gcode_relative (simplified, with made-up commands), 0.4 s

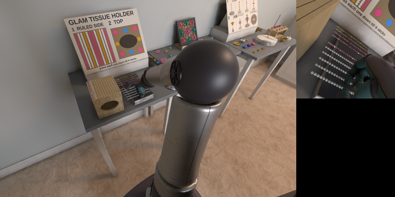R 519 -162 34, 6 -1 -100, 99 -15 6, 0, tips 17 36 106, 18 58 108, 7 43 74, -9 40 66, -21 39 59. Base. Camera 10 109 579, 59 -38 -71, -54 -84 0

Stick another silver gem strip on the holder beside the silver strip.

G91 G1 X0.0 Y-0.9 Z-6.6
